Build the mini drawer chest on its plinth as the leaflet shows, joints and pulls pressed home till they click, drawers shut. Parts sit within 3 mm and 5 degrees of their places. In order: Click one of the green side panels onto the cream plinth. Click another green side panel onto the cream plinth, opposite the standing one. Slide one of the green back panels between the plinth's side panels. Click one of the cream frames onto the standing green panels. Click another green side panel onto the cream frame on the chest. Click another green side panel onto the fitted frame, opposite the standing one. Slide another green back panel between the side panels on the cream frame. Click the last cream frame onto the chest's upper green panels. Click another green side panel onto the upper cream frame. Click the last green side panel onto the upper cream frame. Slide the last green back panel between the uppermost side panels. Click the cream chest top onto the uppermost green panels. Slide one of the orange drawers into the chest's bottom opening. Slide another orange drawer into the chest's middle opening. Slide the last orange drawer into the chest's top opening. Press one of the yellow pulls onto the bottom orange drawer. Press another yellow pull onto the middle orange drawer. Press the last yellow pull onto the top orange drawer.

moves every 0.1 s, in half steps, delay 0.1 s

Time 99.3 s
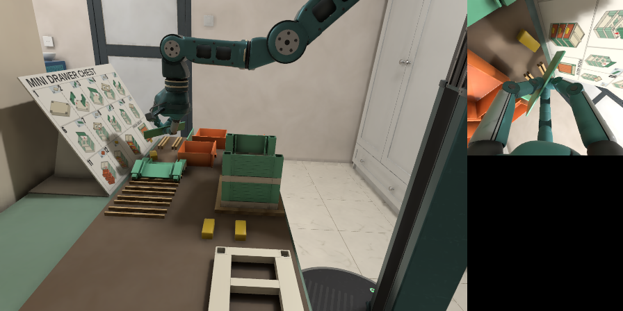C521 R450559448459577549451436559000t500489652i505503651m494503651e530497426

R505492438508396493500
R512486431507396495500
R518478425509396496500
R525470420511396497500
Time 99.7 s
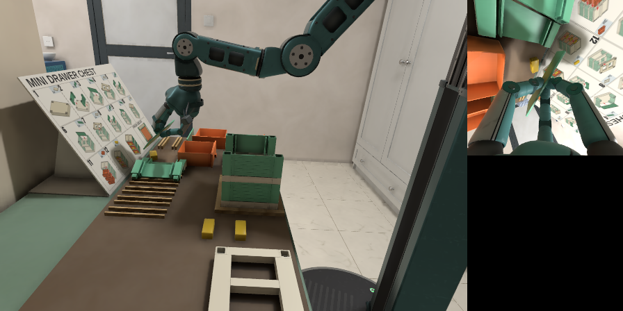C521 R451557434438578512422437505000t500489652i505503651m494503651e538504424

R528462419513396498500
R535458419514398499500
R540454419517398498500
R545454425520398498500
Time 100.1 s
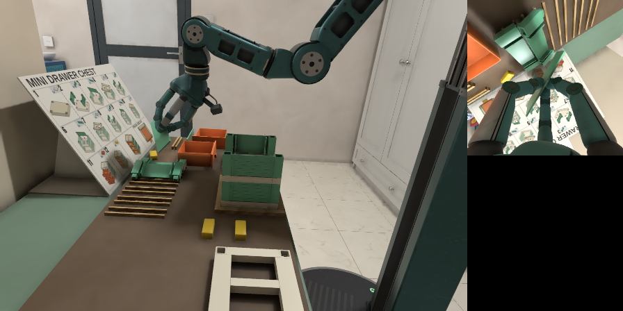C521 R458548415445579474441441444000t500489652i505503651m494503651e543507421

R550454432522398499500
R556456438523398500500
R560458444526398499500
R564464453531400499500
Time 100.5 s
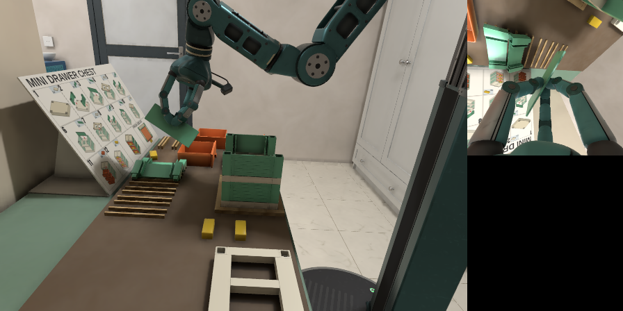C521 R469539401473586457497454411000t500489652i505503651m494503651e544508417

R566470462534402501500
R569476468537402500500
R569484475539404500500
R569492484543406502500
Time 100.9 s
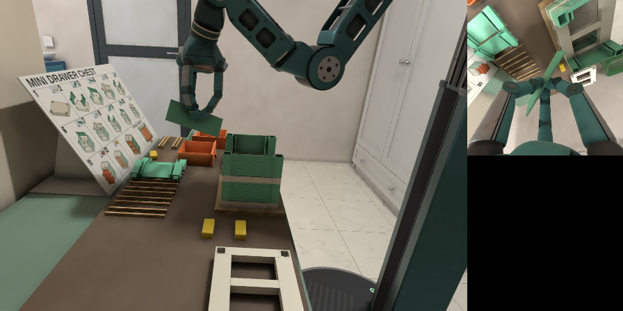C521 R484533393501596471559476423000t500489652i505503651m494503651e547509411

R569500489545406503500
R566508494546410504500
R563516499546416504500
R547524502536438505500
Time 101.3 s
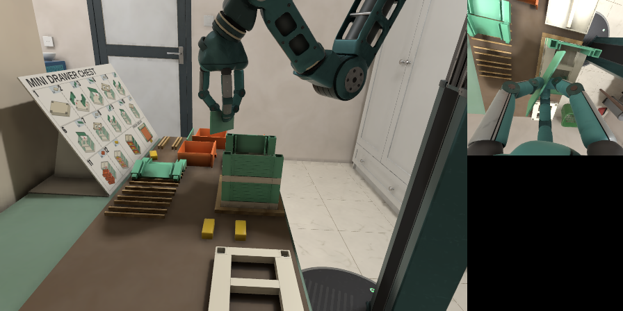C521 R498534392506599509596496473000t500489652i505503651m494503651e557513406

R530530501523460504500
R513522501511482502500
R502510501503494499500
hold
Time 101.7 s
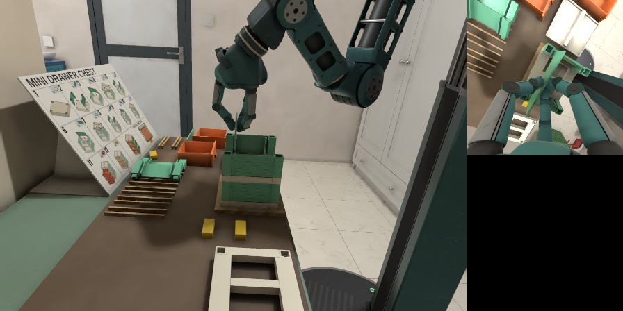C521 R503538392500597525600501498000t500489652i505503651m494503651e568517408

hold
hold
hold
hold
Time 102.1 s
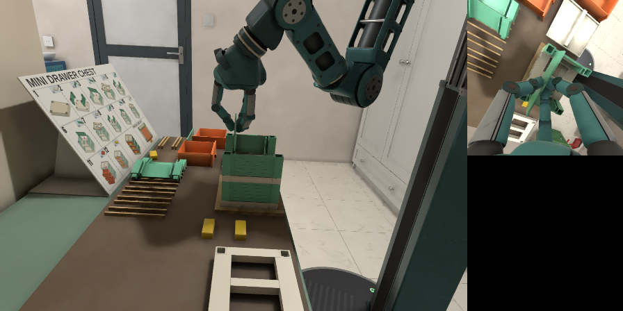C521 R503538392500597524600500499000t500489652i505503651m494503651e568517408

hold
R500504500499502502500
R500506500497502505500
R500506500
R500504500
